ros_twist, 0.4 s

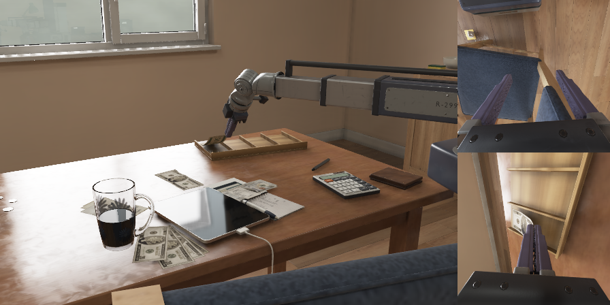R 320 -881 828, -9 -62 -78, 11 77 -62, 1. L 509 170 776, 0 0 -100, 0 100 0, 80. Camera 1075 423 1233, -48 -83 -30, -86 50 -1

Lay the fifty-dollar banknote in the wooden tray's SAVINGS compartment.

right_twist: {linear: {x: -0.002, y: 0.019, z: -0.059}, angular: {x: 0.46, y: -0.07, z: 0.02}}
right_gripper: {position: 0.000}
left_twist: {linear: {x: 0.000, y: 0.000, z: 0.000}, angular: {x: 0.00, y: 0.00, z: 0.00}}
left_gripper: {position: 0.080}
